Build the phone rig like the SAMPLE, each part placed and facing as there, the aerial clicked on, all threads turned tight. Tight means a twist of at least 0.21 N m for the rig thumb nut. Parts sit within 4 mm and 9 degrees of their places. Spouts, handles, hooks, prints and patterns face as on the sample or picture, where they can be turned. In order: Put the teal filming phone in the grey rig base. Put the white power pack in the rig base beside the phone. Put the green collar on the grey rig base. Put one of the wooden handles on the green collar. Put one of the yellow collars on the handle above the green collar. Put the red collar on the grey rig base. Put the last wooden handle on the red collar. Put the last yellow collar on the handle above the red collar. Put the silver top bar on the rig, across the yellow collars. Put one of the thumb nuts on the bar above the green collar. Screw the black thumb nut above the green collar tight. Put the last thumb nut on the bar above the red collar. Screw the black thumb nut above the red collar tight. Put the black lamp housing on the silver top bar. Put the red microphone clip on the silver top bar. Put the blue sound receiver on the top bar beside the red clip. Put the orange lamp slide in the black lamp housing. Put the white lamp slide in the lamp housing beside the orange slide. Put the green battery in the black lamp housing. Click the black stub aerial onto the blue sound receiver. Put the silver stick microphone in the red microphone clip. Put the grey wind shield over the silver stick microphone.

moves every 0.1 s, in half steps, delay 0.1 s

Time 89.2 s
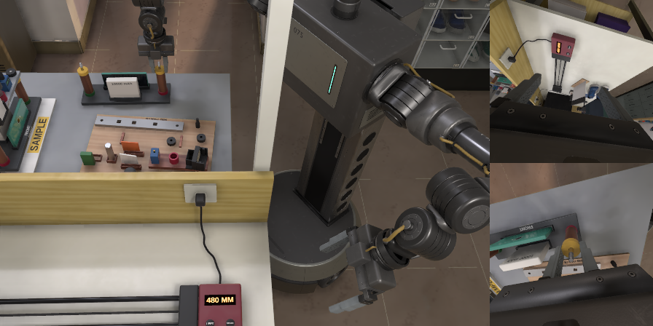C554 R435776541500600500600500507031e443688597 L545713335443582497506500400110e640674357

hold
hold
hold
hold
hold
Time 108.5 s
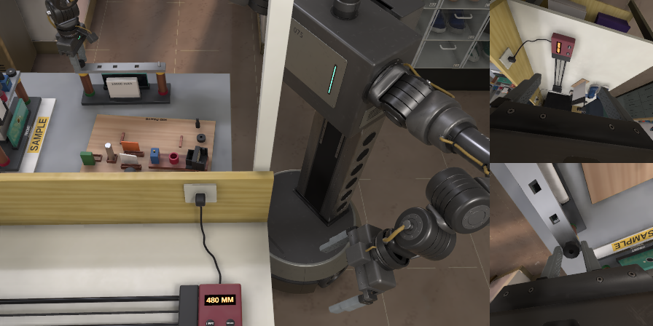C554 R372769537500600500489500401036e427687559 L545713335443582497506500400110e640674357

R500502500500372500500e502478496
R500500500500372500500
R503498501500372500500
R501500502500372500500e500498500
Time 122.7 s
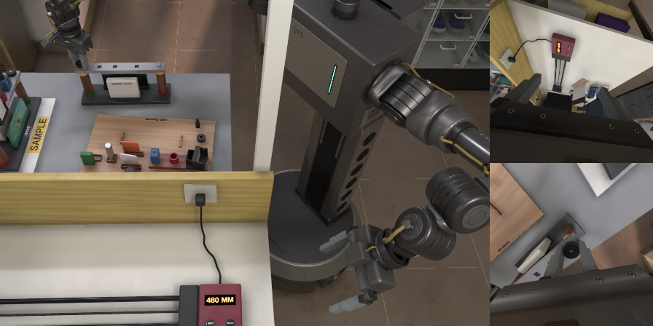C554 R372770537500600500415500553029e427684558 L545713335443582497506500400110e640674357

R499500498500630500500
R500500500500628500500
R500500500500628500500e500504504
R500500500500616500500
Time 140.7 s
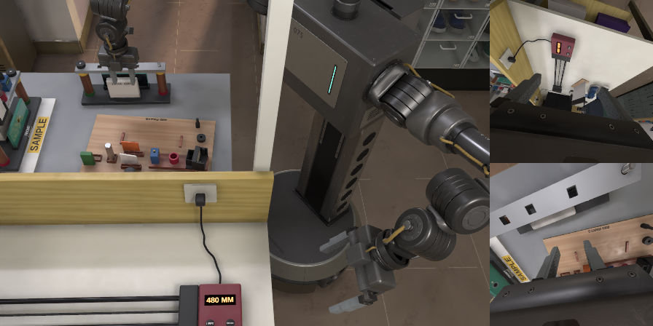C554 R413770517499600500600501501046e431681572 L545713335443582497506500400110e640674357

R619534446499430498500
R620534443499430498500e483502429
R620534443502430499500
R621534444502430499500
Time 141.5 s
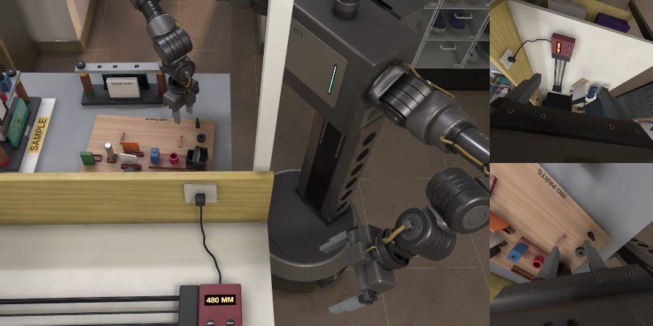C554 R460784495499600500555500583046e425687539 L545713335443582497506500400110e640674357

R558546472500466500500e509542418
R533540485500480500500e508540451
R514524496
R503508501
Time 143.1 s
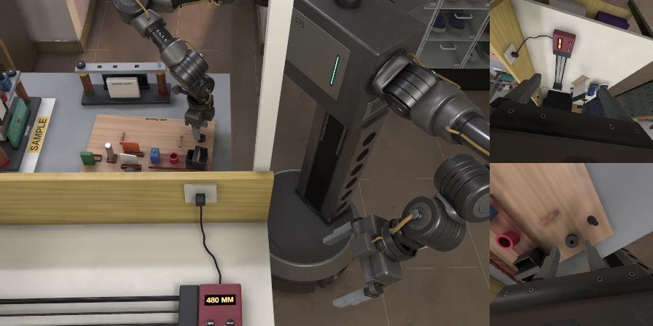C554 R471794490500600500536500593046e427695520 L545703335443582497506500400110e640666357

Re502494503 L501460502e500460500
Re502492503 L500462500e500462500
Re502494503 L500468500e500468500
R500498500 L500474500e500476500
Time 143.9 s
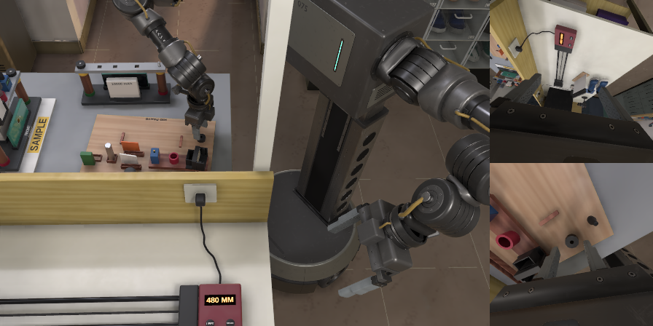C554 R471794490500600500536500593046e428693520 L545691335443582497506500400110e640653357

R500502500
R500522500499498498500
R501542502
R501546502
R500536500500500500476 L498500501
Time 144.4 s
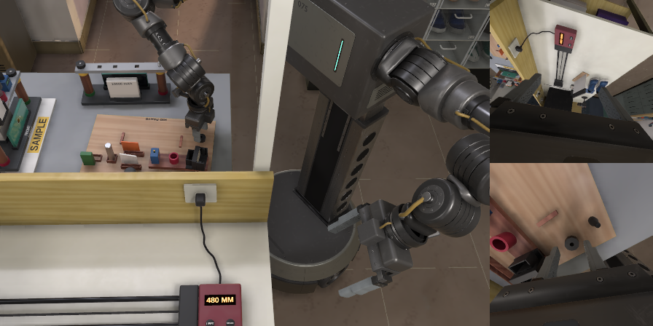C554 R471798490500600500535500594046e429697521 L545691335443582497506500400110e640653357

R500520500
R500508500
hold
R500498500
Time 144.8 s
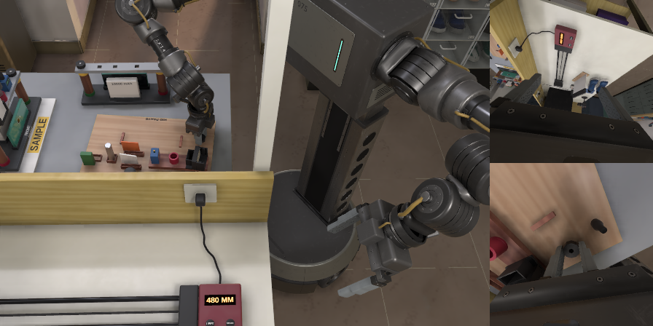C554 R471803490501600500535500594029e429701522 L544691335443582497506500400110e640653357

R500480500
R498458504500496500490
R485434518500478500500
R473420537500458500500e482424544
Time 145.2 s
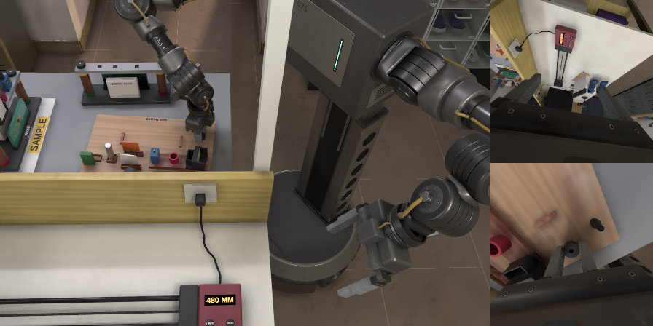C554 R471799490500600500535500594028e429698522 L544691335443582497506500400110e640653357

R459420557500438500500
R450428572500424500500
R446438577500416500500
R446444577500414500500
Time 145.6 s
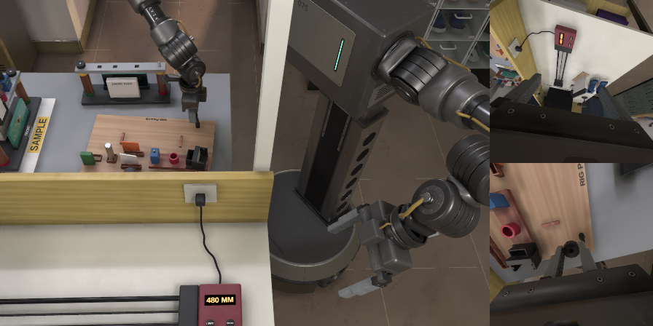C554 R464784500500600500496500600028e425683537 L545692335443582497506500400110e640653357

R445448575500414500500
R446452574500416500500e522458619
R446452574501414502500e530466617
R446454574501414502500e537476617
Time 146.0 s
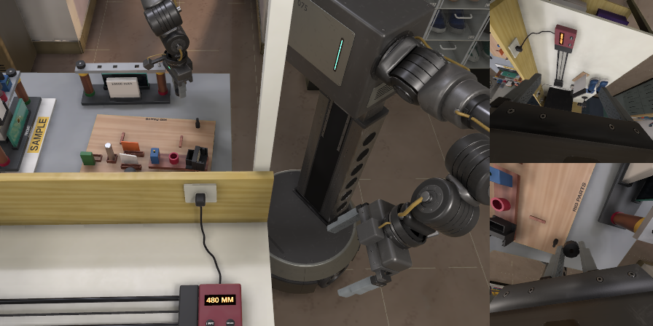C554 R453773516501600499441501580028e427674563 L544691335443582497506500400110e640653357

R445456575500414500500e546488612
R446460574500416500500e549494601
R450470572500418500500e548502588
R453482565501424502500
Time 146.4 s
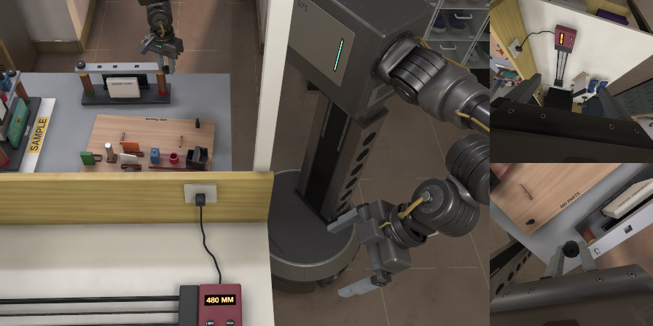C554 R442764531501600499406501534028e436671586 L544691335443582497506500400110e640653357

R467504546501446502500
R480520526501470502500
R490518511502486499500
R497508502
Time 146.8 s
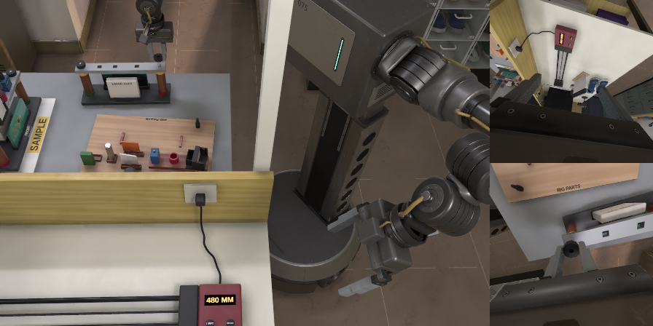C554 R435763541500600500400500495028e442673597 L545691335443582497506500400110e640653357

R500500500500500500500
hold
hold
hold
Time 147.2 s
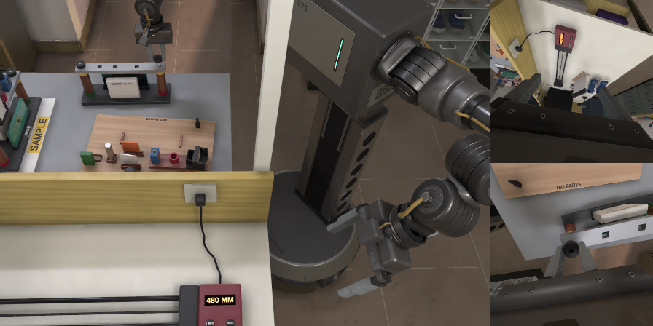C554 R434764541501600500400501493028e442673597 L544691335443582497506500400110e640653357

R502502499501500502500
R503506501
R503508501
R500508500
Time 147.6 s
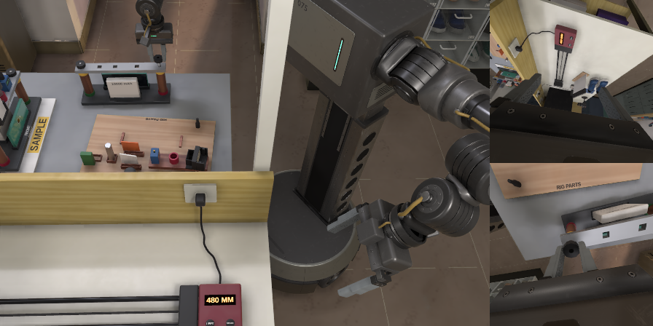C554 R435765541500600500400500493028e442674596 L544691335443582497506500400110e640653357

R500510500
R500510500
R500510500
R500510500
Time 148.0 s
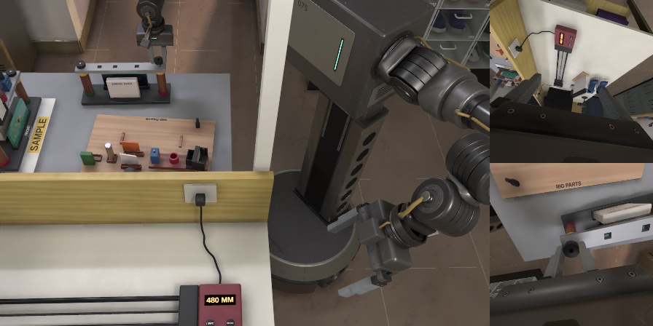C554 R435767541500600500400500493028e442674596 L544691335443582497506500400110e640653357

R500510500
R500508500
R500500500
hold
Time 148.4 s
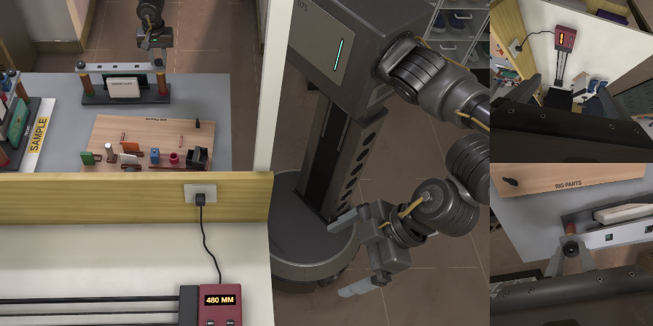C554 R434768541500600500400500493027e442675596 L544691335443582497506500400110e640653357

hold
hold
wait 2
R500500500500548500504
R500500500500596500500
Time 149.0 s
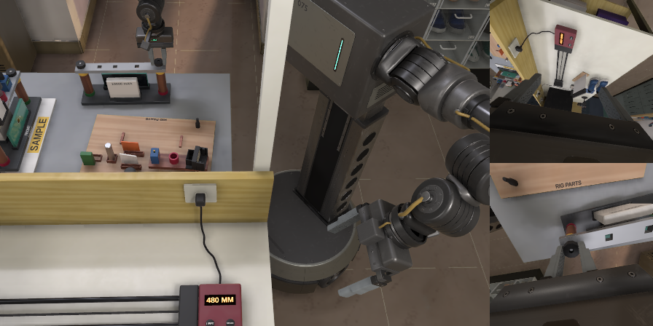C554 R434768541500600500400500496027e442675596 L544691335443582497506500400110e640653357

R502500499500622500500
R502500499500626500500
R502500499500624500500e501498502
R502500499500626500500
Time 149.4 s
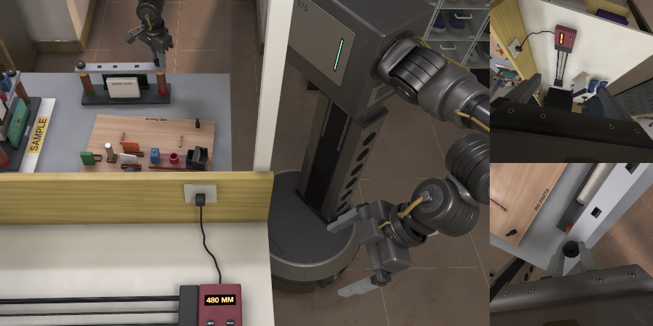C554 R435768541500600500430500571027e442676596 L544691335443582497506500400110e640653357

R502500499500626500500
R502500499500624500500e501498502
R502500499500624500500
R500500500500626500500
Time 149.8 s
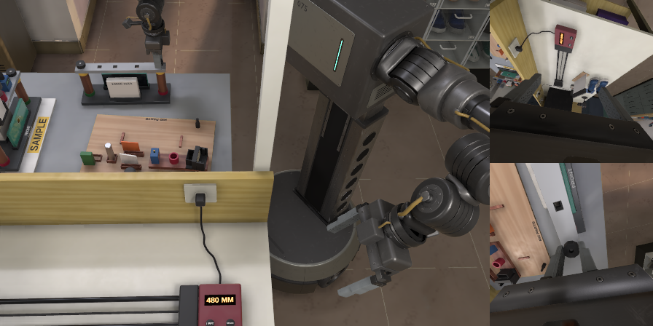C554 R435768541500600500509500600027e442675596 L544691335443582497506500400110e640653357

R500500500500626500500
R500500500500626500500e501500497
R500500500500624500500
R500500500500626500500
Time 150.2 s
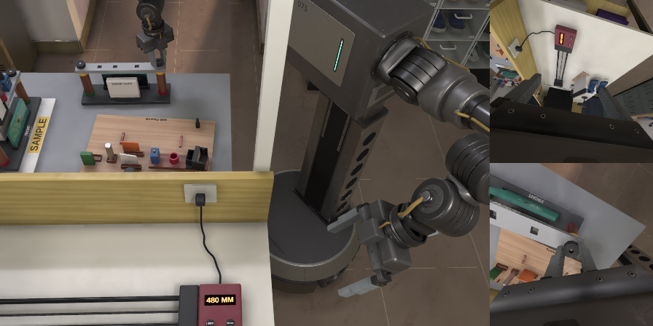C554 R435768541500600500583500556027e442676596 L544691335443582497506500400110e640653357

R500500500500624500500e501498502
R500500500500626500500
R500500500500626500500
R500500500500626500500
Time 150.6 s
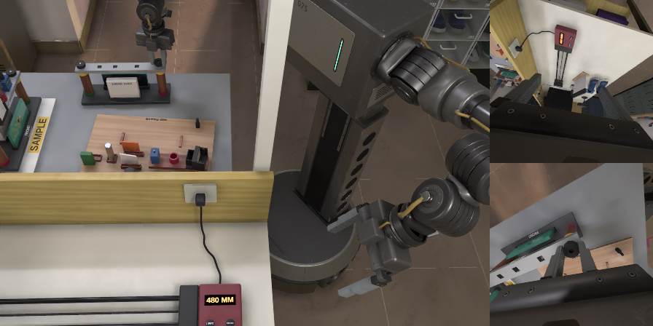C554 R434769541500600500596500473027e442676596 L544691335443582497506500400110e640653357

R500500500500626500500e500498500
R500500500499618498500
R500500500499578498500
R500500500500532500500
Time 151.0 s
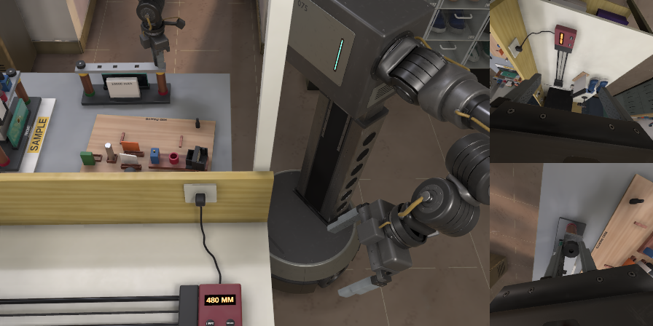C554 R434769541500600500545500411027e442676596 L545691335443582497506500400110e640653357

hold
hold
R500500500500500500510
R500500500500500500509
hold
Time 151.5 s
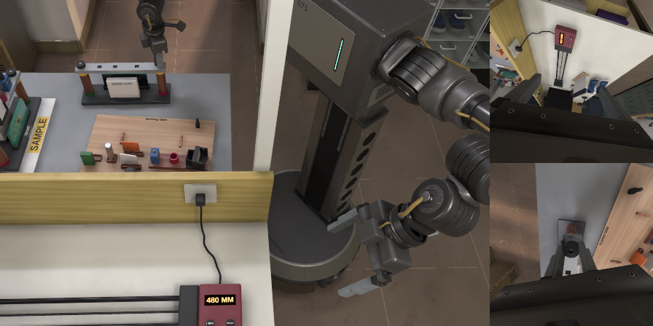C554 R434769541500600500539500408027e442676596 L545691335443582497506500400110e640653357

hold
R500500500500492500500
R500500500500450500500
R500500500500404500500
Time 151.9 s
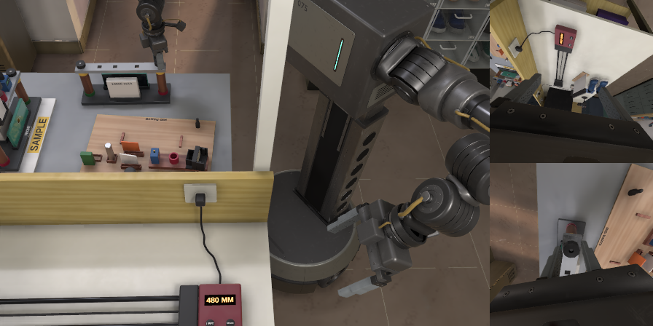C554 R434769541500600500544500410036e442676596 L544691335443582497506500400110e640653357

R500500500500378500500e500496500
R500500500500372500500
R500498500500372500500
R501500502500372500500
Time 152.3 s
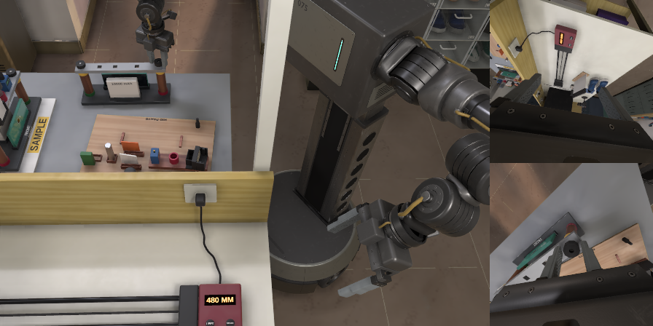C554 R434769541500600500596500473036e442676596 L544691335443582497506500400110e640653357

R500500500500372500500e499496498
R500500500500370500500
R500498500500372500500
R500500500500372500500
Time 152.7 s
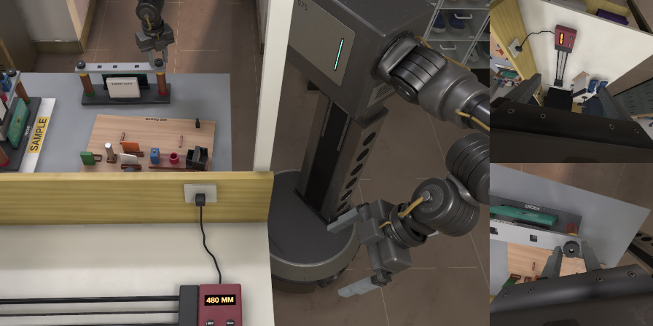C554 R434769541500600500581500558036e442676596 L544691335443582497506500400110e640653357

R500500500498372501500e502494499
R500500500498370501500
R500500500500372500500
R501500502500372500500
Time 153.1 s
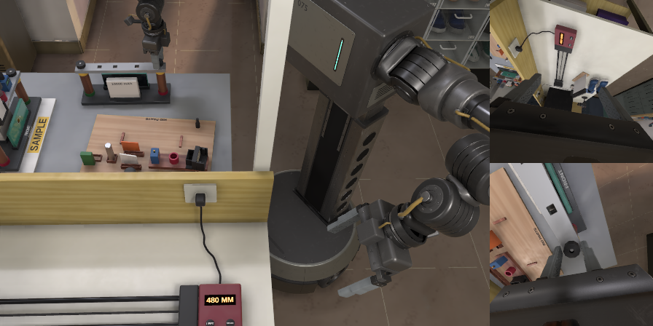C554 R434768541500600500505500600036e442675596 L544691335443582497506500400110e640653357

R500500500500372500500
R500500500500372500500e499496498
R500500500500372500500
R500498500498370501500
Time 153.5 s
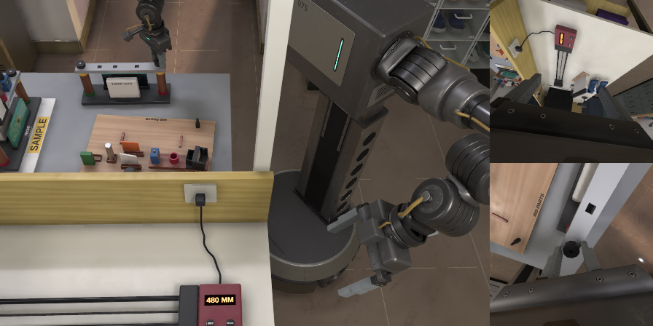C554 R434769541500600500425500566036e442675596 L544691335443582497506500400110e640653357

R501500502500372500500
R501500502500372500500e500496500
R500500500500372500500
R499500498498378501487
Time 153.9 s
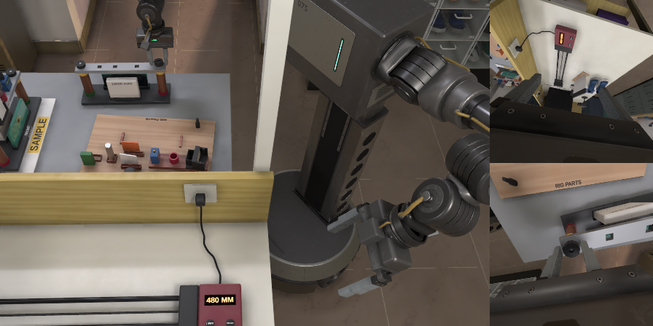C554 R435769542500600500402500483036e442675596 L544691335443582497506500400110e640653357

R500500500500422500500
R500500500500466500500
hold
R500500500500508500500
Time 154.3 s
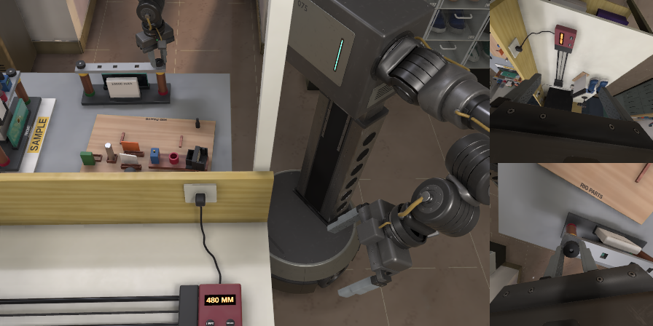C554 R434769541500600500420500440029e442675596 L544691335443582497506500400110e640653357

R500500500500552500500
R500500500500598500490e500496500
R500500500500622500500
R500500500500626500500
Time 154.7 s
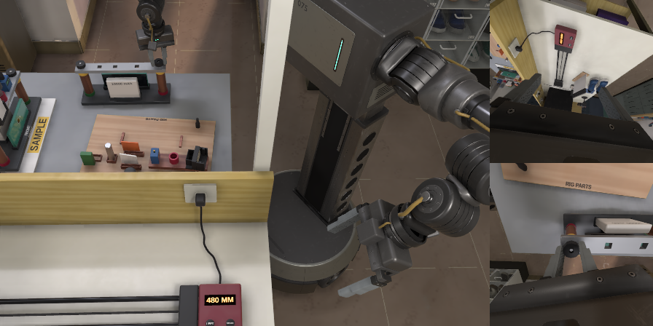C554 R434769541500600500402500480029e442675596 L544691335443582497506500400110e640653357

R500500500500628500500
R500500500500630500500e500496500
R500500500500630500500
R500500500499628498500
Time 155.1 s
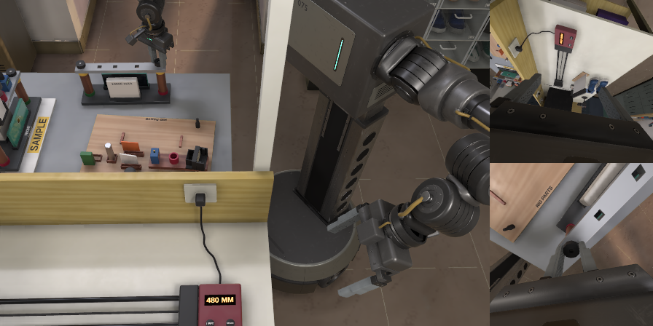C554 R435769541500600500423500564029e442675596 L544691335443582497506500400110e640653357

R500500500499630498500
R500500500500628500500
R500500500500628500500e502496499
R500500500500628500500
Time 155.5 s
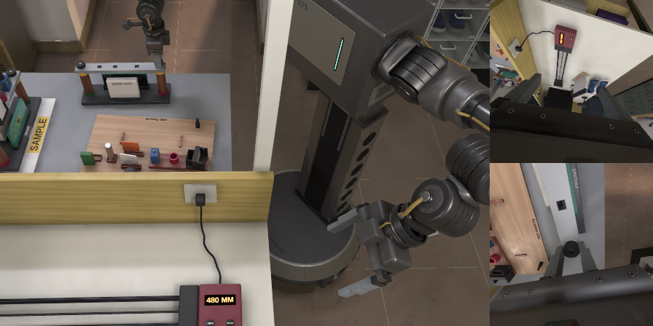C554 R435769541500600500503500600029e442676596 L544691335443582497506500400110e640653357

R500500500500628500500
R500500500500628500500
R500500500500630500500
R500500500500628500500e501498497
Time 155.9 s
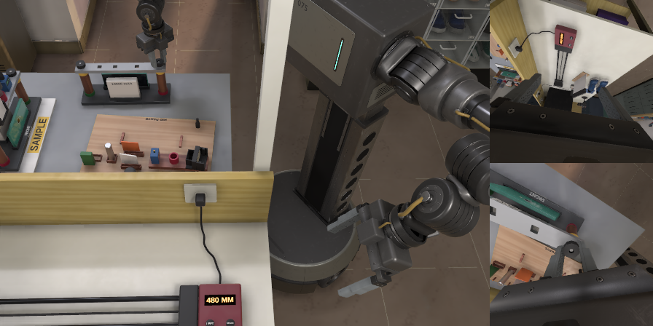C554 R434769541500600500580500560029e442676596 L544691335443582497506500400110e640653357

R500500500500628500500
R500500500500630500500
R500500500499628498500
R500500500499630498500e503498501
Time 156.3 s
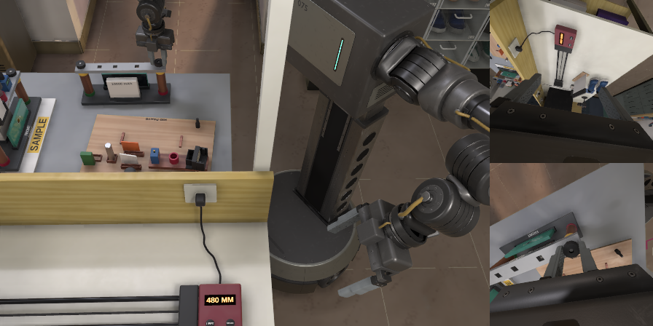C554 R434769541500600500597500475029e442676596 L544691335443582497506500400110e640653357

R500500500500630500500
R500500500500622500500
R500500500500578500500
R500500500500534500500
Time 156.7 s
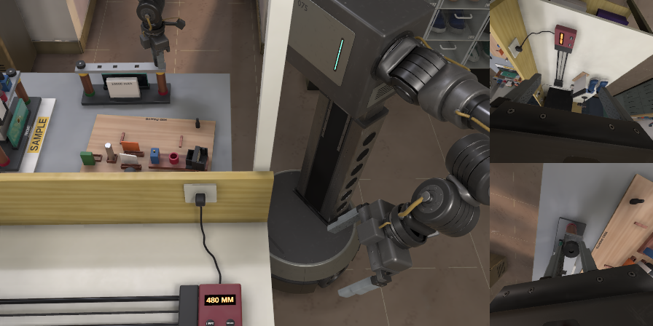C554 R434769541500600500545500411029e442676596 L544691335443582497506500400110e640653357

hold
hold
hold
R500500500500498500510
R500500500500498500508
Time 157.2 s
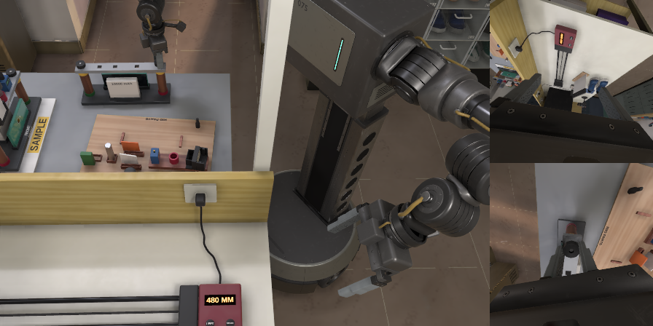C554 R434769541500600500539500408029e442676596 L544691335443582497506500400110e640653357

hold
hold
hold
hold
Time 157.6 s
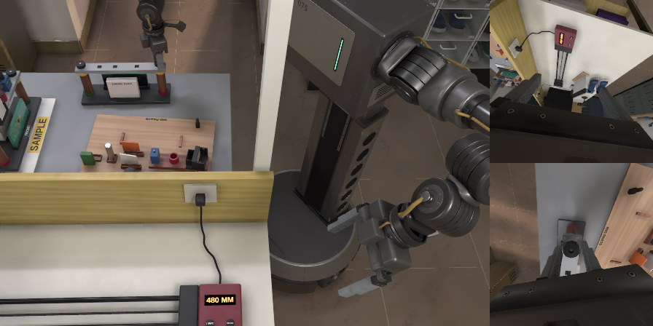C554 R434769541500600500539500408037e442676596 L544691335443582497506500400110e640653357

R500500500500474500500
R500500500500426500500e500494500
R500500500500388500500
R500498500500374500500
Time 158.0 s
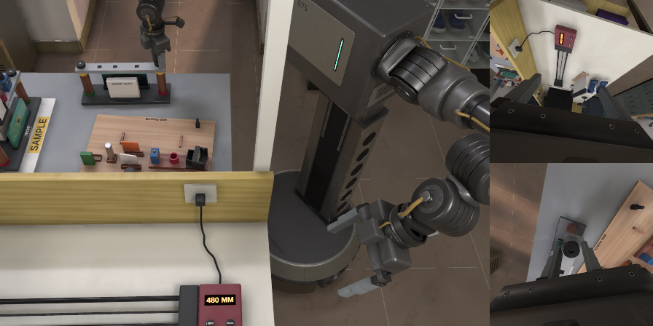C554 R434769541500600500567500426037e442676596 L544691335443582497506500400110e640653357

R501500502500372500500
R500500500500372500500e500496500
R500500500500372500500
R499498498500370500500
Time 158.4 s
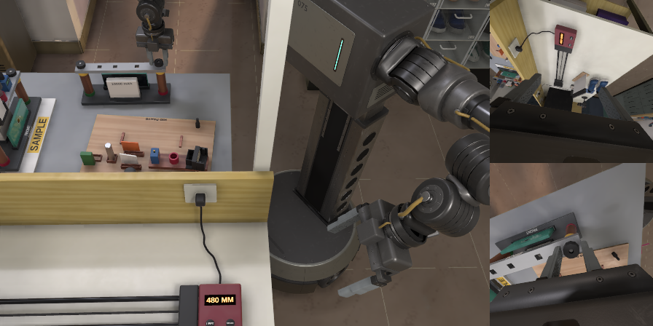C554 R434769541500600500600500506037e442676597 L544691335443582497506500400110e640653357

R500500500500372500500
R500500500500372500500e498496497
R501500502498372501500
R500500500498372501500
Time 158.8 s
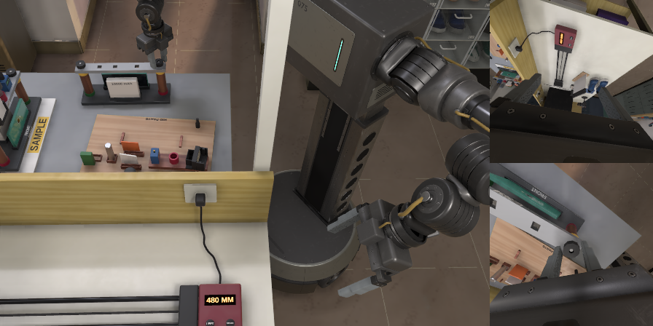C554 R434769541501600500558500582037e442676596 L544691335443582497506500400110e640653357

R501500502500370500500
R500500500500370500500e498494497
R500500500500372500500
R499500498498370501500
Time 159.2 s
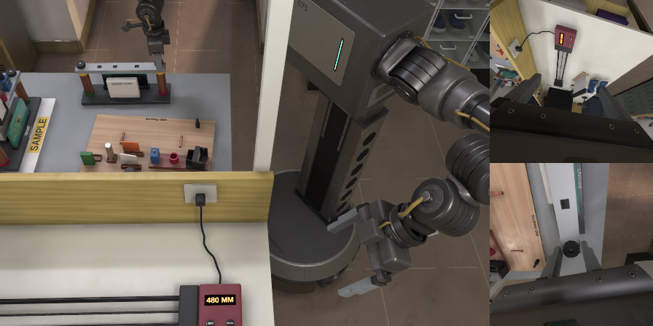C554 R435769541501600500472500596037e442676596 L544691335443582497506500400110e640653357

R500500500500370500500
R500500500500372500500e499496503
R500500500500372500500
R500500500498370501500
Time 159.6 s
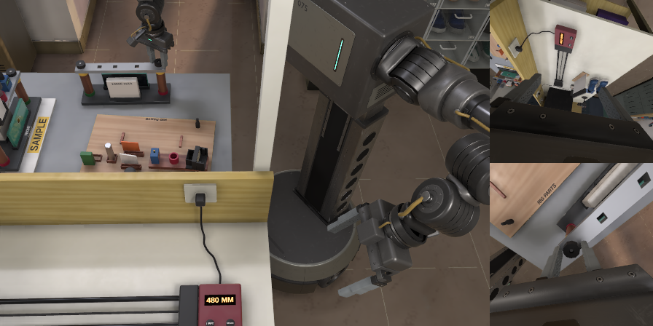C554 R434769541500600500407500538037e441675596 L544691335443582497506500400110e640653357

R501500502500372500500
R501500502500370500500e500494500
R500498500500398500486
R499498498500446500500
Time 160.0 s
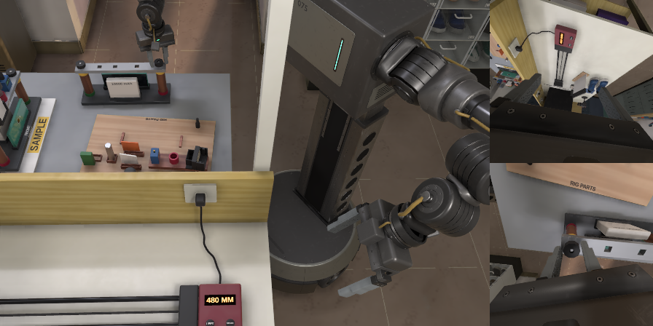C554 R434769541500600500412500452037e442675596 L544691335443582497506500400110e640653357

R500500500500484500500
hold
hold
hold
R500500500500526500500
